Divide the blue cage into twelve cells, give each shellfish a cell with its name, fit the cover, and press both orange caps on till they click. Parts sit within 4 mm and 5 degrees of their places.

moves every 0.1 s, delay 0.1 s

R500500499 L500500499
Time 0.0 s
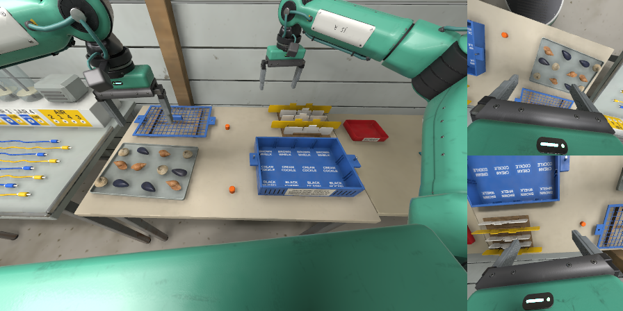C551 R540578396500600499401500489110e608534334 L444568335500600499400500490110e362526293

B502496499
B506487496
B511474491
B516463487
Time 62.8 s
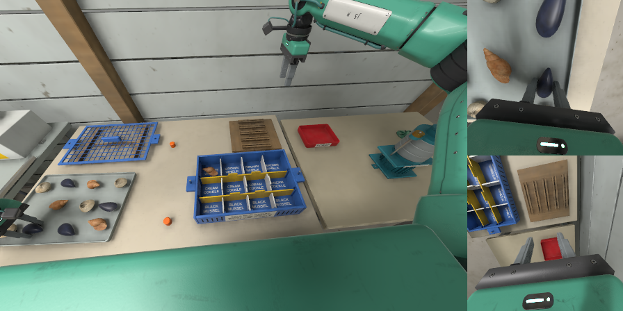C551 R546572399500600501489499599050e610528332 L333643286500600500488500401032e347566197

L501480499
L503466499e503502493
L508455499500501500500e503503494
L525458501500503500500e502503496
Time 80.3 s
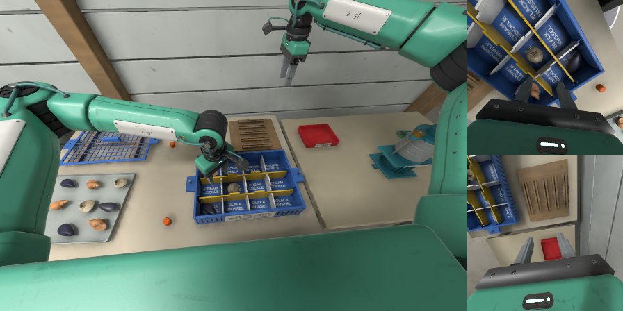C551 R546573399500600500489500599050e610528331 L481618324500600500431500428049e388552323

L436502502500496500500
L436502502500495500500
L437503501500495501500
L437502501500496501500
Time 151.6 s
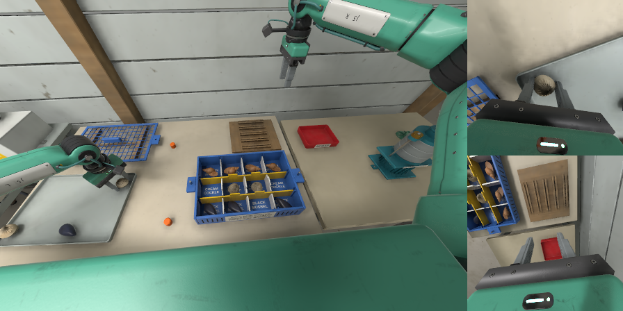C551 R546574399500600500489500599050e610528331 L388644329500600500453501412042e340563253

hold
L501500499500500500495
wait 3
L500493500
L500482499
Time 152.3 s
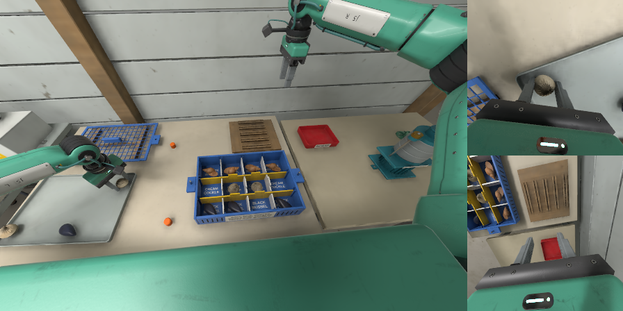C551 R546574399500600500489500599050e610528331 L389643329500600500453501412041e340563253

L502467499
L507456498
L522459498500501500500
L539469499500503500500
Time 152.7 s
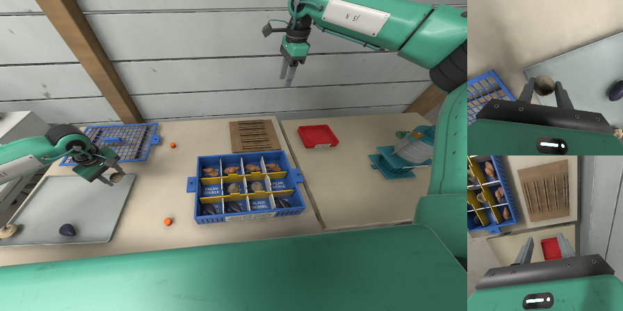C551 R546574399500600500489500599050e610528332 L391628329500600501453501412041e340560253

L553483499500504500500e508497536
L560494499500503500500e512498545
L563498499500503500500
L563499498500504500500
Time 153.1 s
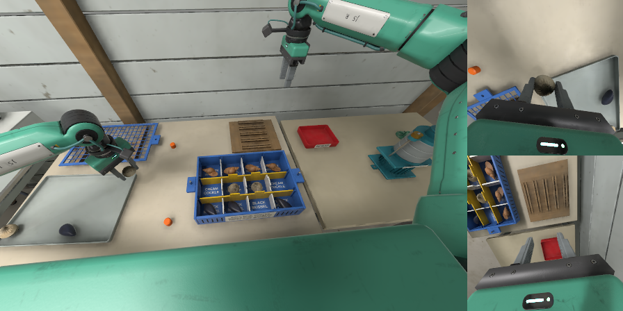C551 R546574399500600500489500599050e610528332 L414621329500600501448501414041e345559271

L563500498500504500500
L563500498500504499500e533503556
L564499498500504499500e538500556
L563499498500503499500
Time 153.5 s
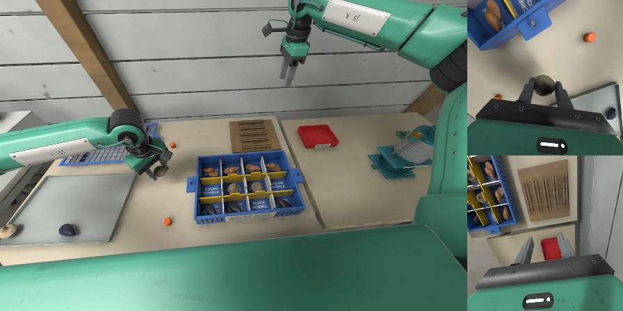C551 R546574399500600500489500599050e610528331 L442621328500600500443500418041e359561296

L563499498500503500500
L563499498500504500500
L563499499500504499500
L563499498500504499500
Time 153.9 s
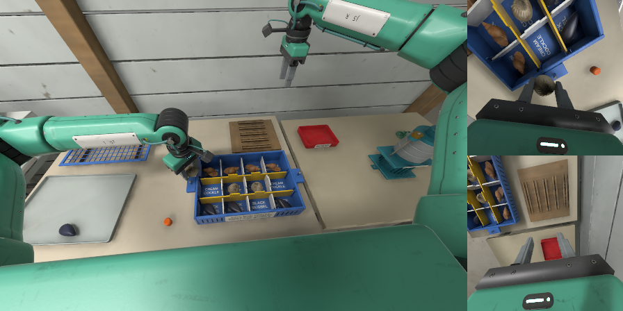C551 R546574399500600500489500599050e610528331 L470620328500600500439500421041e381563318

L562499498501504499500
L562499498501504500500e562499529
L562499498500503500500e563497524
L563499498500503499500
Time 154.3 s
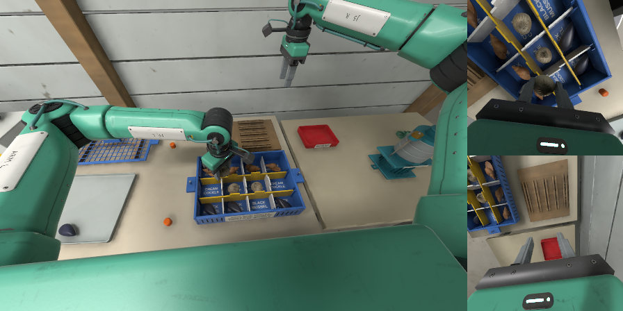C551 R546573399500600500489500599050e610528331 L501619328499600500434500425041e409562331

L562499498501504499500
L562500498501504499500
L562500499500504499500
L559501499500504499500
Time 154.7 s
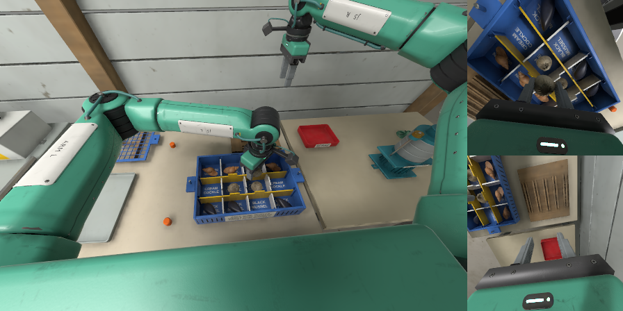C551 R546573399500600500489500599050e610528331 L525618327500600500430500428041e436562336

L549505499
L535511499501502499500
L517520500
L504527501
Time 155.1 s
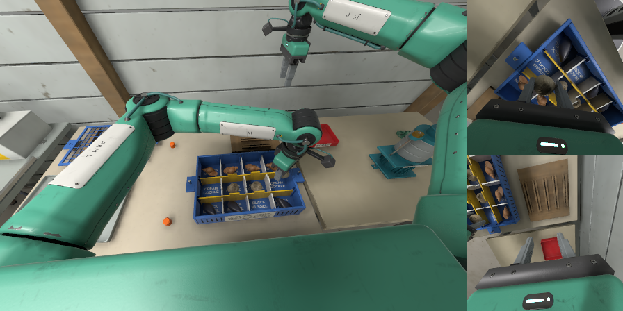C551 R546573399500600500489500599050e610528331 L545622327500600500427500431041e452565335

L499531500500500500500
L499532500
L499529500
L499525500
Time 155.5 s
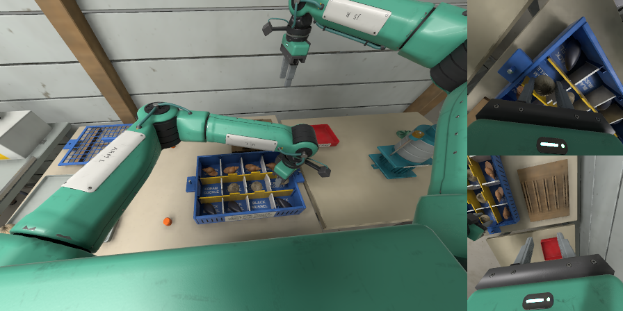C551 R546573399500600500489500599050e610528331 L545635327500600500427500431041e453571334

L499517499
L499510499500500500510
L499505499
hold
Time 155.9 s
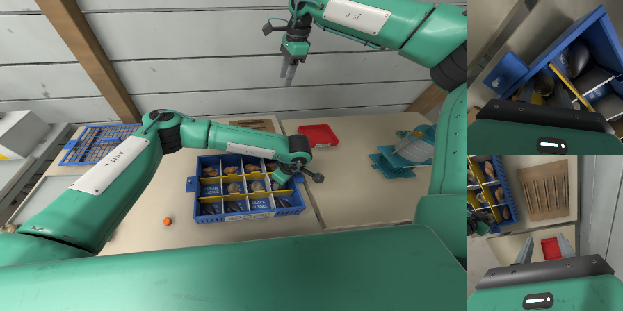C551 R546573399500600500489500599050e610528331 L545642327500600500427500431051e453574333

hold
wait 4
L498500499
hold
hold
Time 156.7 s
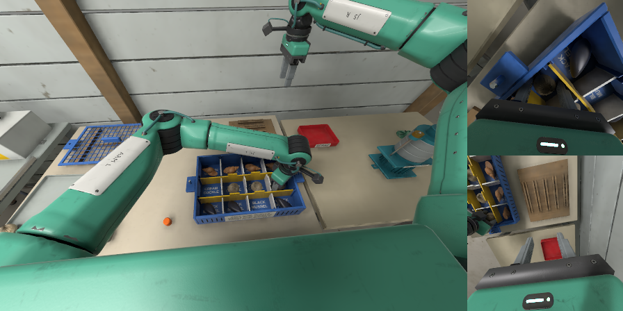C551 R546573399500600500489500599050e610528331 L545642327500600500427500431051e453574333

hold
L500492499
L499481499
L499466499
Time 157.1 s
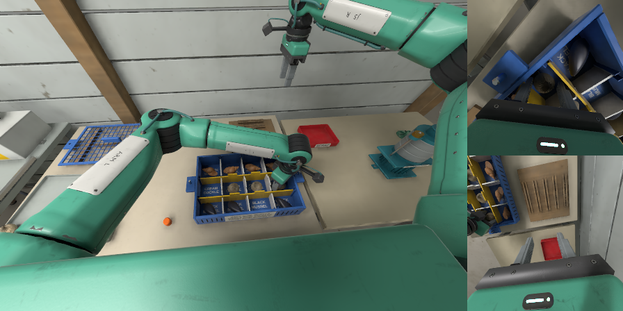C551 R546573399500600500489500599050e610528331 L545636327500600500427500431051e453572334

L498455498
L493458497
L484469495500499500496
L465482491500497500500
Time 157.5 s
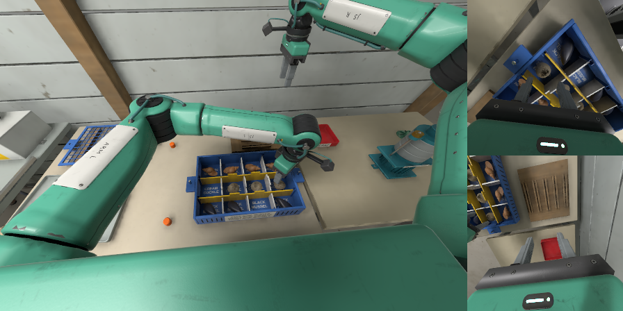C551 R546573399500600500489500599050e610528331 L541620326500600500428500431048e449563335

L447491488500497500500e448498503
L438498486500496500500e439502500
L436501485500496500500e439504495
L435503484500496500500e436502491
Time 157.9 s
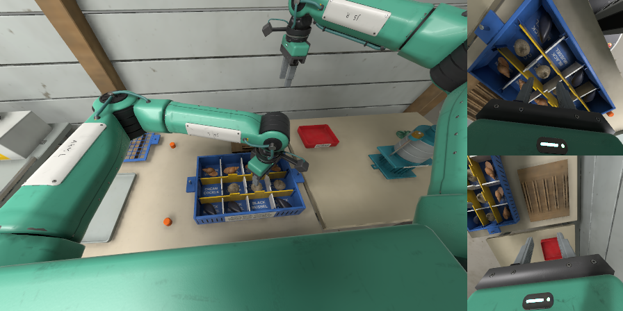C551 R546574399500600500489500599050e610528331 L517619321501600501432501427047e425564335

L435503484499496500500e437502486
L435503485499496501500e437503481
L434502485500495501500e435500475
L434504484500495501500e432499469
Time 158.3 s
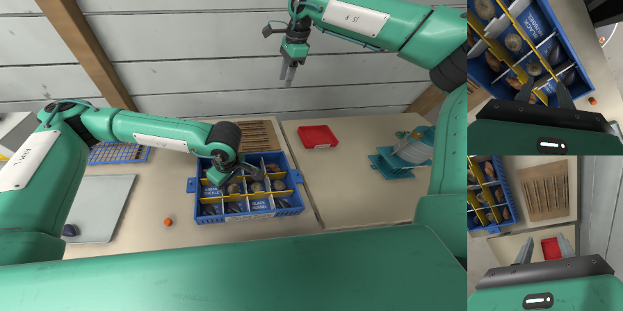C551 R546575399500600500489500599050e610529331 L488620314501600501437501423047e396565326

L435504484499496501500e435499463
L435503485499496501500e435498455
L435503486500496500500e436496445
L436502492500496500500
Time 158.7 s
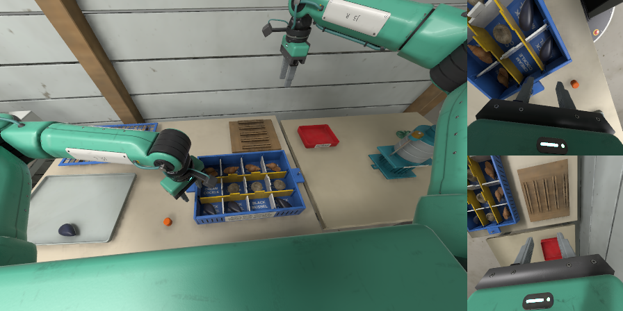C551 R546574399500600500489500599050e610528331 L460620308501600501442501419047e367562306

L436502499499496501500
L434503501499496501500
L432503498500496501500
L430502491500496500500
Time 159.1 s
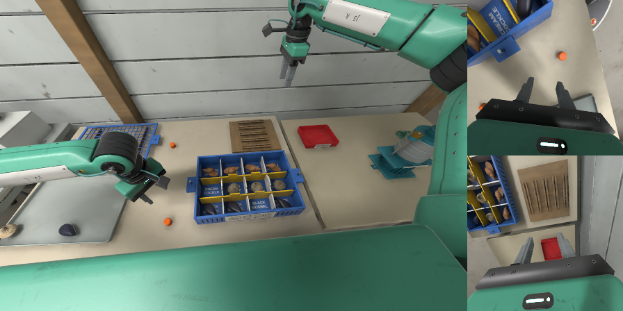C551 R546574399500600500489500599050e610528331 L427621307501600500447501415047e345561272

L430502484500496500500
L433502476500495501500
L437502471500495501500
L441502470500496501500
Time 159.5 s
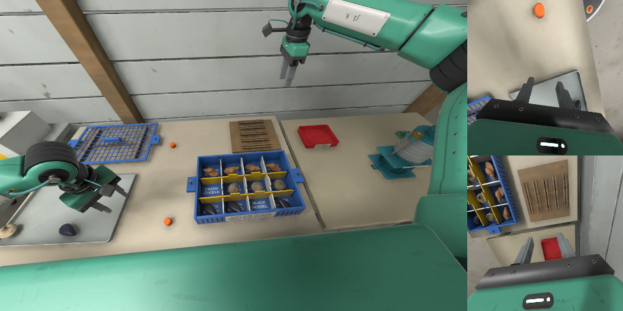C551 R546574399500600500489500599050e610528332 L402621298501600500453501412047e338557230

L443502472500496501500e510493425
L441503478500496501500e514497437
L439504483500496500500e515499449
L444507486500496500500
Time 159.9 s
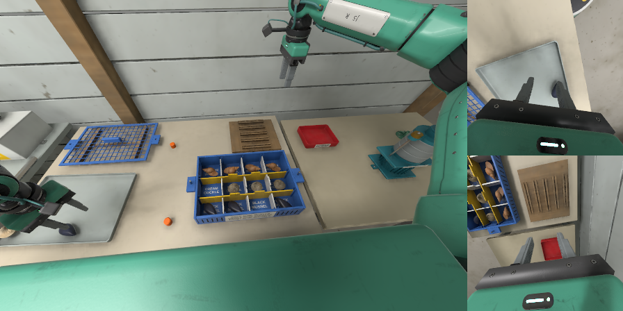C551 R546574399500600500489500599050e610528332 L372623288501600501459501409047e344555201

L454512489500497501500
L472519493499498501500
L489522497
L498517500
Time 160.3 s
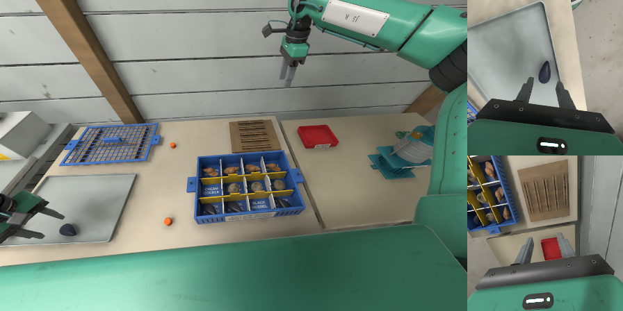C551 R546574399500600500489500599050e610528332 L362630285501600500461500408047e346554196

L501510499
L501505499
hold
hold
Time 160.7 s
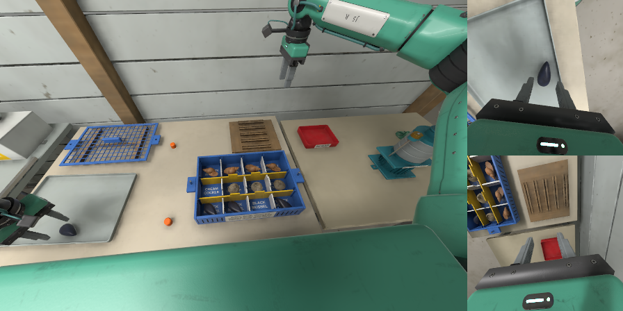C551 R546574399500600500489500599050e610528332 L362633285500600500461500408047e346553197

hold
hold
hold
L502500500
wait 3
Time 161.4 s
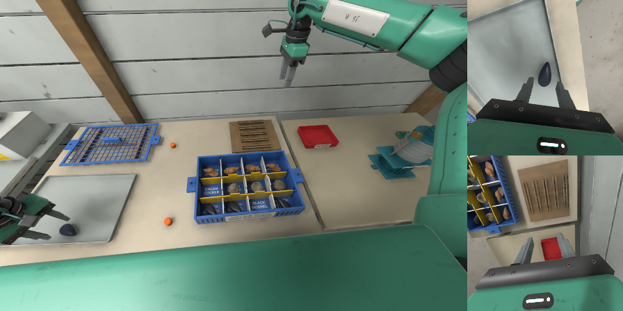C551 R546574399500600500489500599050e610528332 L362633286500600500461500408047e346553197

L498508502
L497516504500499500500
L498522503e496504511
L499525501
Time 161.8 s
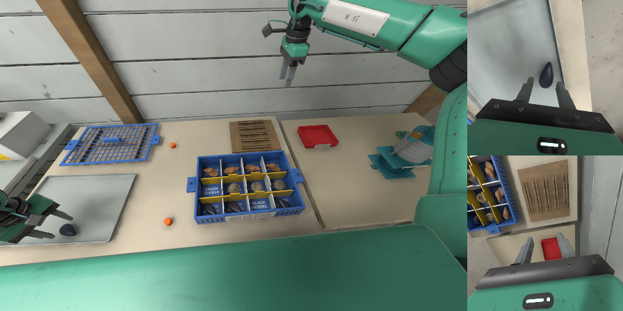C551 R546574399500600500489500599050e610528332 L361639287501600500462500408047e345554200

L500519500501500501500
L500511499
hold
L500501499
